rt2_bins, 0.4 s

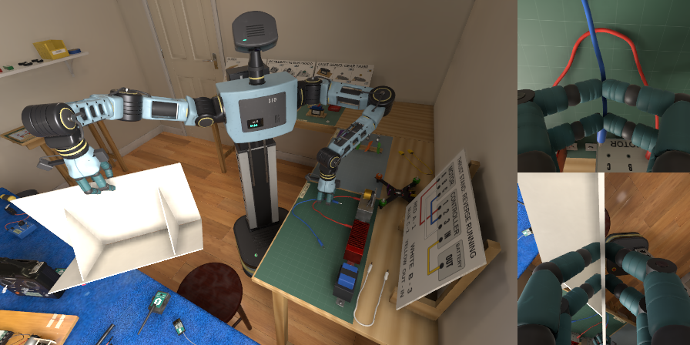R 404 -549 392, -17 0 -99, -99 0 17, 0, tips 19 -6 130, 19 6 130, -19 6 130, -19 -6 130. L 373 176 42, 5 4 -100, -73 68 -1, 0, tips 19 5 110, 19 -7 110, -19 -7 110, -19 6 110. Base. Camera 1009 -254 800, -76 18 -62, 29 96 -8

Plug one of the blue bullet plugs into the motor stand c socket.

0 128 128 128 128 128 128 255 128 128 128 128 128 128 128 128 128 128 128 128 129 135 109 128 129 124 255 128 130 130 128 125 131 128 125 131 128 131 131 128 128 128
